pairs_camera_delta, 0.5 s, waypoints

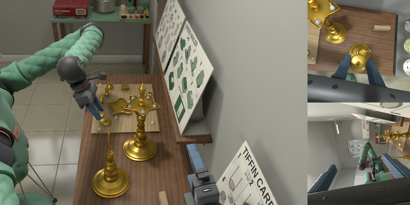R 93 152 733, -19 -64 74, 9 74 67, 110. L -206 39 1143, 38 74 55, -2 60 -80, 38. Camera 1087, 5 -80 -59

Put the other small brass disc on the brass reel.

R: position x=+0 y=+0 z=+0 rotation rx=-0.4 ry=-0.3 rz=-0.1 | L: position x=-1 y=+35 z=-16 rotation rx=-0.1 ry=-0.7 rz=-0.3 grip=-38
